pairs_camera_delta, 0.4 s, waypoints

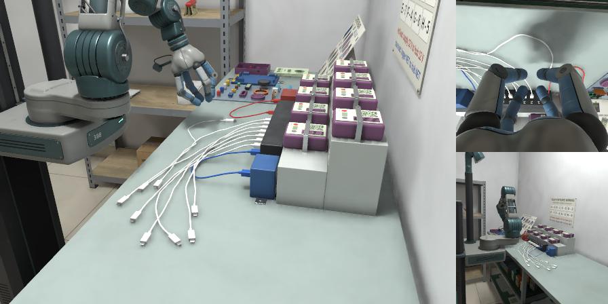R -74 -168 1209, 40 86 32, 77 -51 38, 31, tips 0 -25 157, 26 0 158, 0 25 157, -26 0 158. Base. Camera 1276, -1 -90 -44

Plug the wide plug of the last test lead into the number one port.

position x=+65 y=-1 z=+41 rotation rx=+0.0 ry=-3.4 rz=-3.0 grip=-2 thumb thumb_x=+0 thumb_y=+1 thumb_z=+0 index index_x=+0 index_y=+0 index_z=+0 middle middle_x=+0 middle_y=+0 middle_z=+0 ring ring_x=+1 ring_y=+0 ring_z=+0 | base forward=+0 left=+0 turn_left=+0.0
